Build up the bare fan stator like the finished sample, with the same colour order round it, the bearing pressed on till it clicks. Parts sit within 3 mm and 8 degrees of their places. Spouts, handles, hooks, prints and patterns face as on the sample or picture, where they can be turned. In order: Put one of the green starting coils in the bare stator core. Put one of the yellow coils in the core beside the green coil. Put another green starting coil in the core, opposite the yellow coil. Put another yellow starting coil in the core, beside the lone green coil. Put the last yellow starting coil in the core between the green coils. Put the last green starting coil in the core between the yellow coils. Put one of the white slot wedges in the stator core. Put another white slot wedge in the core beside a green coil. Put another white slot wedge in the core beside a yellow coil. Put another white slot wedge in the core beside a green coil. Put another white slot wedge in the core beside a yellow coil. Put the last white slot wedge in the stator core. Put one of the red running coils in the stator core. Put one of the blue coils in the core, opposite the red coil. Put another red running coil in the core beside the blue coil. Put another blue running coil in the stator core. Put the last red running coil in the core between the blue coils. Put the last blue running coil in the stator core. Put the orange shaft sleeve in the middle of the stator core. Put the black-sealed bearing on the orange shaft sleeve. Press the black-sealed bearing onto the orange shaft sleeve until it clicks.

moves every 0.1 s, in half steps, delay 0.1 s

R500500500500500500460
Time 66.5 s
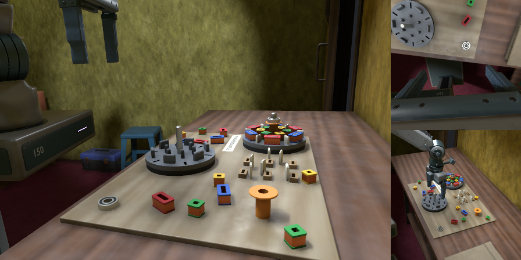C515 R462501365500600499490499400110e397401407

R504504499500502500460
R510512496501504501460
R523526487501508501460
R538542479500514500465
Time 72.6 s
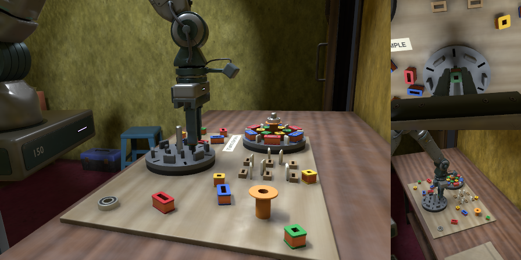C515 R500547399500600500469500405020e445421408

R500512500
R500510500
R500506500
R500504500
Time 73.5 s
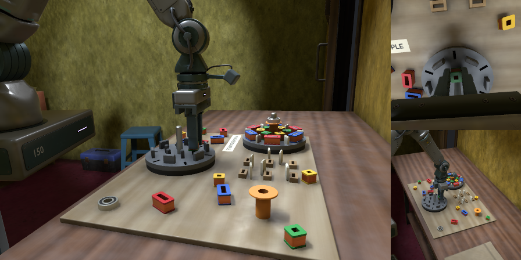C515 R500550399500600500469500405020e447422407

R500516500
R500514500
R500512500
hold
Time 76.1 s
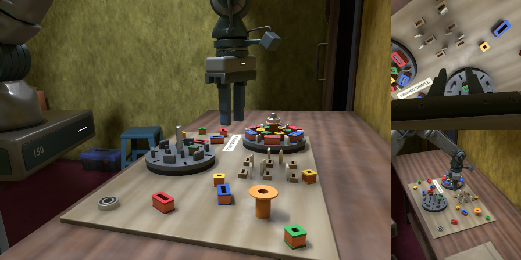C515 R524534385499600500428500431035e453428406

R593524448499536499500
R593534448499536499500
R588546451499538499500
R579554453500538500500
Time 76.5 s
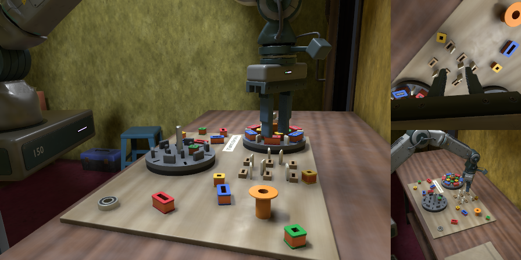C515 R542541374499600500412499452035e467447401

R561554466500530497500
R544548477500522497500
R523532487499514499500
R510520493
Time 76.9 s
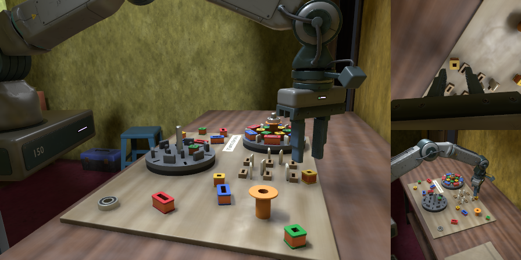C515 R552550369499600500405499468035e474463397

R504510499
hold
hold
hold
R499502499500504500500
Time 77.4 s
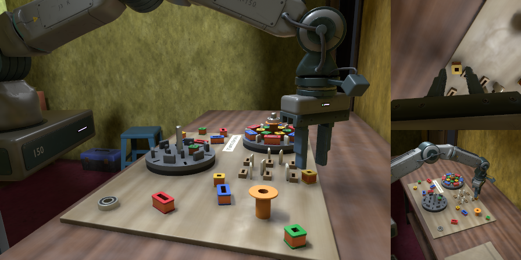C515 R552552368500600500405500469035e475464397

R499506496500508500500
R497510494500510500500
R500512494500508500500
R499516496
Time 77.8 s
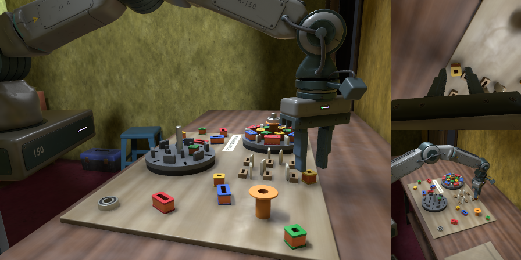C515 R552553367500600500403500474035e475465397

R499518499500502500500
R500516500
R501512501
hold
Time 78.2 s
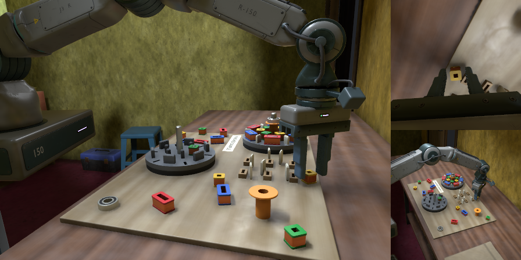C515 R552557367499600500403499475035e476467397

hold
R500498500501500499465
hold
R499500499500500500500
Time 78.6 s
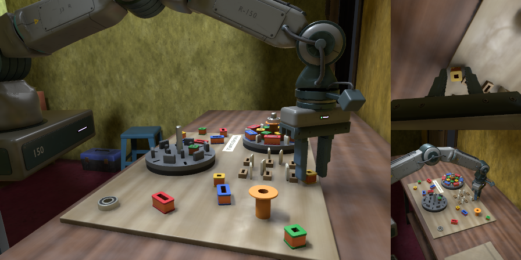C515 R552557367500600500403500475020e476467397

hold
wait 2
R500490500
R500478500
R499454501
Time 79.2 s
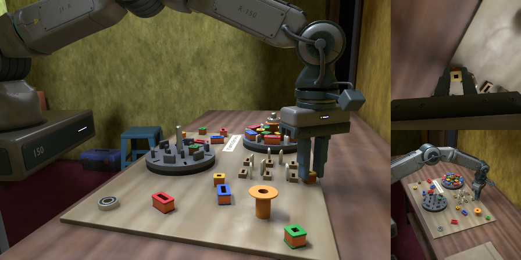C515 R552556367500600500403500475020e475465397

R494436503
R481420509
R464414514
R442414523500502500500
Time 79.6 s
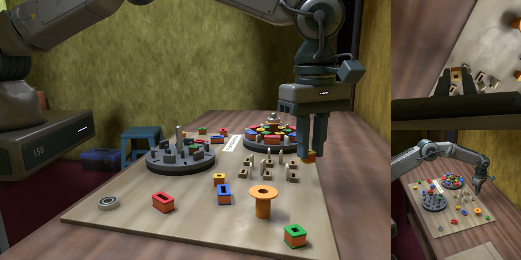C515 R550542368500600500403500475020e471453399

R425420530
R413438535
R407460538500502503500
R405486538
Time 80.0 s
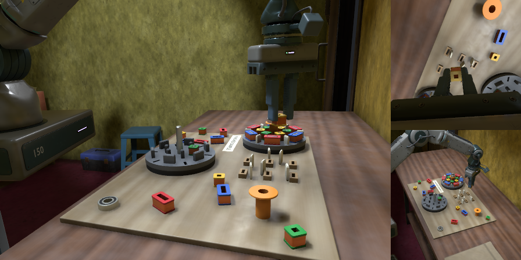C515 R534528375501600500403501476020e457433406

R406506539500502500500
R406524539500502500500
R405538538
R406550536500502503500
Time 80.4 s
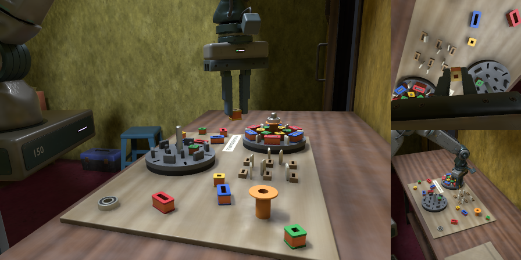C515 R515530383500600500403500477020e446422410

R409558536
R419556533500502500500
R432546529500502500500
R452530519
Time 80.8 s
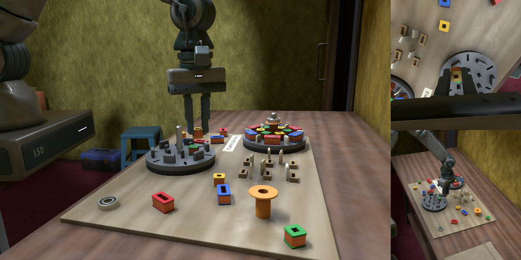C515 R498542390500600500402500479020e442418413

R471520513
R487510506
hold
R500500500500502500500
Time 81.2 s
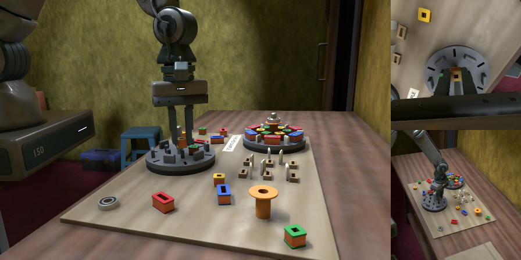C515 R492545393500600500402500479020e441418413

hold
hold
R500502500
R501508501
